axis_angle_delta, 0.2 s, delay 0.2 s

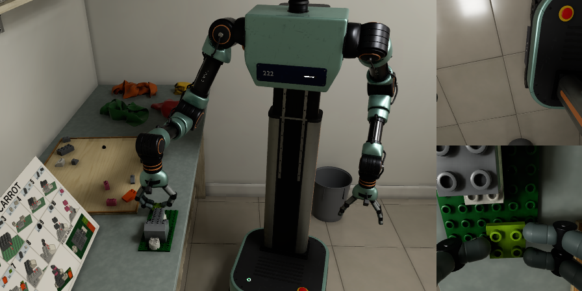R 459 -365 833, -1 0 -100, 25 -97 0, 25, tips 0 -23 130, 12 19 131, -12 19 131. L 66 300 639, 0 0 -100, 0 -100 0, 126, tips 0 75 145, 12 -74 147, -12 -74 147. Base. Camera 1461 170 1681, -83 -27 -49, -29 96 -2

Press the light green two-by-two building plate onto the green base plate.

right position: -0.1 0.0 -0.9; rotation: 0.62 -0.78 -0.09 0.7; gripper: 1.0; thumb: 0.0 0.7 -0.3; index: 0.0 -0.5 -0.2; middle: 0.0 -0.5 -0.2
left position: 0.0 0.0 0.0; rotation: 0.34 0.94 -0.10 0.1
base: 0.0 0.0 0.0
